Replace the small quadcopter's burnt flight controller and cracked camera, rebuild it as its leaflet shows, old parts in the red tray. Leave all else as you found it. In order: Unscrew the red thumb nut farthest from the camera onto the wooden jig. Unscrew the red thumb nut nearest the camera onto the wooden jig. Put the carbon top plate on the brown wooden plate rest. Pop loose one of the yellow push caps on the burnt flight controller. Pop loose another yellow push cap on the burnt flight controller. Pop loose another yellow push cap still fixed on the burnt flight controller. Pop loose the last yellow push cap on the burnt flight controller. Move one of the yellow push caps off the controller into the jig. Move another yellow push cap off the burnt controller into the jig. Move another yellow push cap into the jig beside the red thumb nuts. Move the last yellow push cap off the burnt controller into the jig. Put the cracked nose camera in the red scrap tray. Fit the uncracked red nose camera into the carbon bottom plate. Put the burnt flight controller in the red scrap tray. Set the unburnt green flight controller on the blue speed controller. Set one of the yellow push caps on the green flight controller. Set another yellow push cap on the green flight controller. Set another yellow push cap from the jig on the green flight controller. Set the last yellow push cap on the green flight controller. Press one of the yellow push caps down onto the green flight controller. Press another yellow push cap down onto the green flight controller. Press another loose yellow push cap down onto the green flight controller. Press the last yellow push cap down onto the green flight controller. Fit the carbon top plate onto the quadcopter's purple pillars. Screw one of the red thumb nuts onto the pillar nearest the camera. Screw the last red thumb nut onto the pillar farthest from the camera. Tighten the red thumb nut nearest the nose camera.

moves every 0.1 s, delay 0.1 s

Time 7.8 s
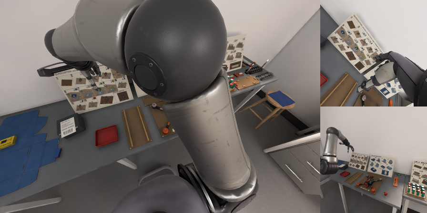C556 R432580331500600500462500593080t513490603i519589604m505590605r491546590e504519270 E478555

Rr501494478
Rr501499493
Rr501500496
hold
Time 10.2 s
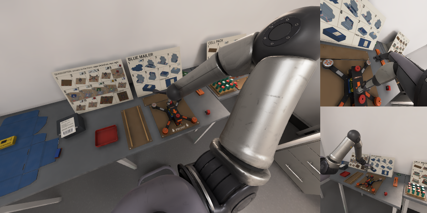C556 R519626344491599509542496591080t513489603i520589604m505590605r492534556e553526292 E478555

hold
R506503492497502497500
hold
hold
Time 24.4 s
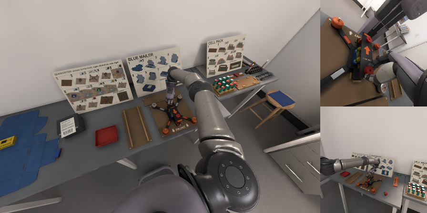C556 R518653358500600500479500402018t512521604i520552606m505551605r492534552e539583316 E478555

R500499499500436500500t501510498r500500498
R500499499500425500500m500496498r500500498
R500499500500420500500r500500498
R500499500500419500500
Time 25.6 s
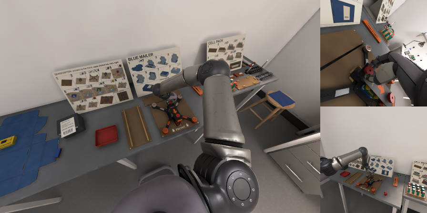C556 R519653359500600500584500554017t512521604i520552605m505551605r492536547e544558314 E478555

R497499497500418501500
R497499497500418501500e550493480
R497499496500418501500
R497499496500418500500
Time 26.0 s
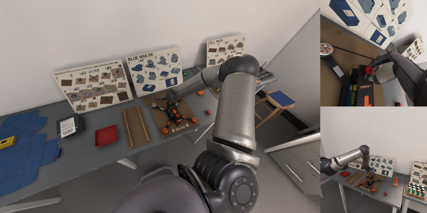C556 R518653359500600500513500599017t512521604i520552605m505551605r492536547e558552308 E478555

R498499496500418500500
R498499496500418500500
R499499496500418500500e494514509
R500499496499418500500
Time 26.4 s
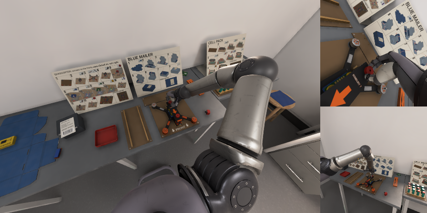C556 R517652359500600501432499573017t512521604i519552605m505551605r492536547e564552305 E478555

R500499496499417500500
R501499496499417500500
R501499496499418500500
R502499497499418499500
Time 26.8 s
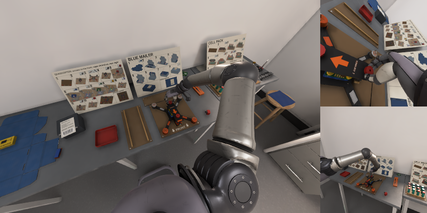C556 R517653359500600501400500493017t512521604i520552605m505551605r492536547e558560310 E478555

R501499497499419499500
R501499498499419500500t500514497i499491497r500501500
R501499498499421500500t500510498i499493498m500496499
R500499498499429500500t500503499i500497499m500498499r499500500
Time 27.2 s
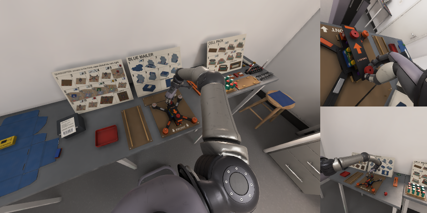C556 R518653358500600501441501419017t513522604i520553606m505551605r492536547e543572316 E478555

R500499499499444500500t501499500i500501500m500500499r500499500
R500499499499475499500t501498500i500502500m500502500
R500499500500508499500t500497500i499503500m500503500
R500499499500539499500t500496500i499504500m500504500
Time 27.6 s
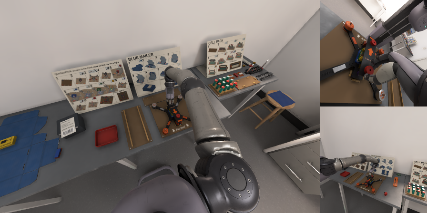C556 R518653358499600500502500400021t513520604i520555606m505553605r492536547e531579316 E478555

R500499499501561500500t500496500i500506500m500508500r500499504
R499499499500574500500t500499500r500498505
R499498498500580501500m500504500r500498505e556459491
R498497498500582501500r500500505
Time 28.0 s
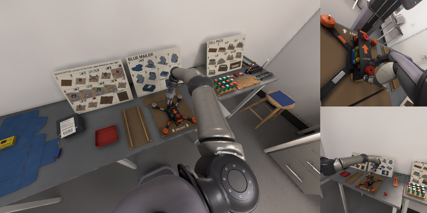C556 R518653358501600501453501412031t513517604i520560606m505560605r492534550e540575316 E478555

R498497498500583501500
R499498498500583501500
R499498498500583502500r500500501
R499498497500583501500
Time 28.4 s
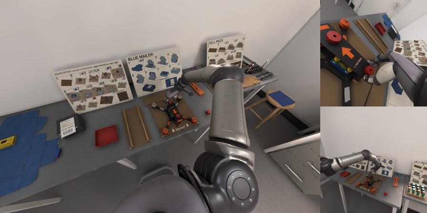C556 R518653358501600501402501479031t513517604i520561606m505561605r492534555e556561312 E478555

R499498498500583501500
R501498498500582500500
R502499499500582500500e504490494
R503499498500582499500
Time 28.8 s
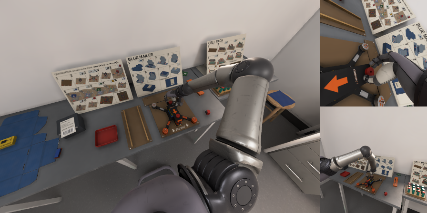C556 R517652358500600499422500563032t513517604i520561606m505561605r492534555e564553306 E478555

R503499498500582499500
R502500498500582498500e467504515
R501499498501582498500
R500500498501582498500
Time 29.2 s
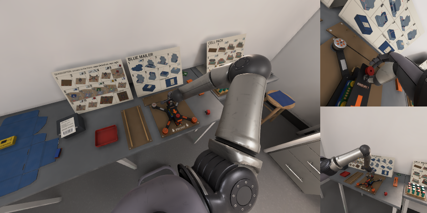C556 R517652359499600499499501600032t513517604i520561606m505561605r492534555e559552307 E478555

R500499498501581498500
R499499498500581499500
R498499498500581499500
R497500497500582500500
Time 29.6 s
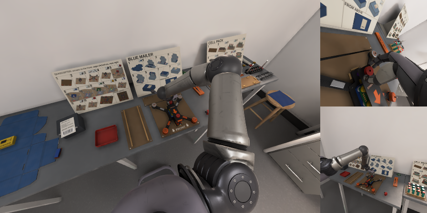C556 R519652359500600500576500565032t513517604i520561606m505561605r492534555e546556313 E478555

R496500497500582500500
R496500497499582500500
R497499497499581500500
R498499497499581500500
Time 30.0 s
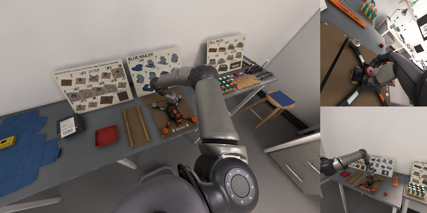C556 R519652359500600501598500482032t513517604i520561606m505561605r492534555e536566316 E478555

R498499497500581500500
R499499498500581500500
R499499498500579500500t500504500i500494499m500496500
R500499498500570500500t500505500m500495500
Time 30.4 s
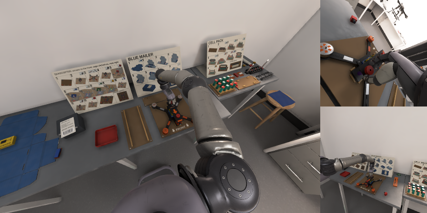C556 R518652358500600500549500413032t513517604i520561606m505561605r492534555e532578316 E478555

R500499499500558500500i500494500m500495500
R500498499499538500500t500504500i500496500m500495500
R499498499499521500500t500499500i500496500m500495500
Ri500495500m500495500
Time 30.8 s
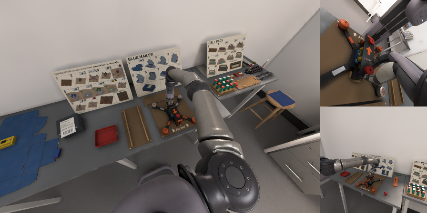C556 R518652358500600500484500401022t512521604i520555605m505555605r492534555e539582316 E478555

Ri500501500m500495500
R500499499t502506499i500499499m500499499
Rt502512498i499496499m500497498r500500499
R500499499501498500500t502513498i499495499r500500497
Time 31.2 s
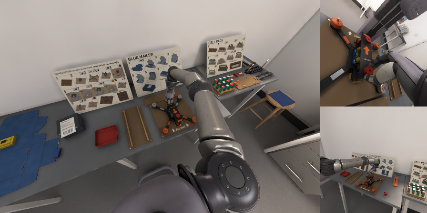C556 R518652358500600499477499403021t512519604i520554605m506552606r492534555e540582316 E478555

R500499499501487500500t501511498m499495498
R500499498501472500500i499494498r500500498
R500499498500452500500r500500498
R500499499500436500500r500500498
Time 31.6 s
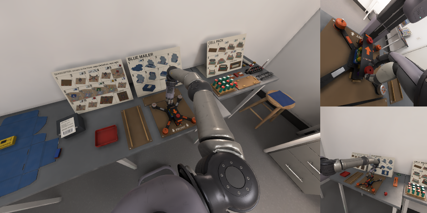C556 R518652358500600500487500401018t512522605i520553605m505552605r492534552e538582316 E478555

R500499499500425500500
R500499500500421499500r500500498
R500499500500419499500
R499499500499418499500t500512497i499493498m500495498r500501498e506459497
